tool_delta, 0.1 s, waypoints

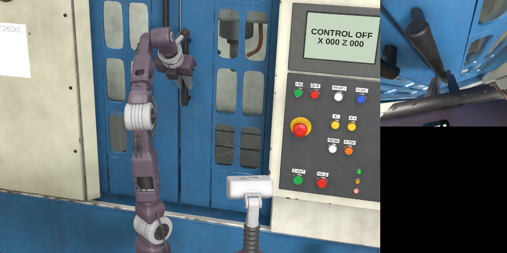R -11 696 1856, 23 77 60, 93 0 -37, 20. Camera 2116, 0 41 91, 100 -1 0

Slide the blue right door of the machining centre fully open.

R501514501498500502480
